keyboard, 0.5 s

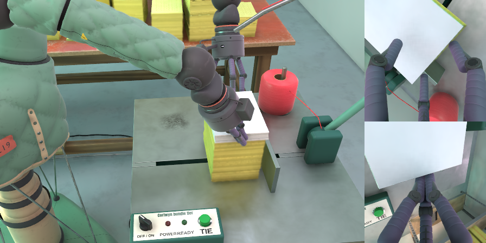R 129 545 622, 45 87 20, 70 -49 52, 2. L 118 537 795, 4 86 -51, -90 25 36, 74. Camera 705, -1 62 78, 100 1 0

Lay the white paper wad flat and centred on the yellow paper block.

R> r1 s3 z10 L> a1 w4 z9
